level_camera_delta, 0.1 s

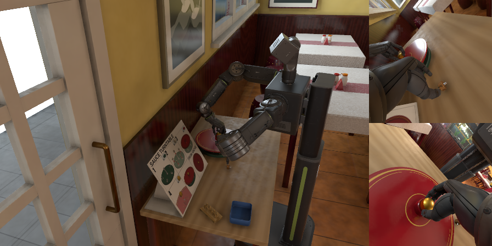R 180 903 1526, -1 100 1, 98 1 -20, 24, tips 13 20 104, 21 57 106, 5 57 105, -8 34 48, -18 34 44. L 212 930 1298, 0 100 0, -28 0 -96, 24, tips 12 -14 105, 13 -65 105, 5 -37 62, -8 -34 56, -18 -33 50. Base. Camera 994, -1 47 88, 100 3 0

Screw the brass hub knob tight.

R500500501499576500485t500516495i498491498m500491497r500500500l500501500 L500500500t500500500m500500500r500500500l500500499 B500500500
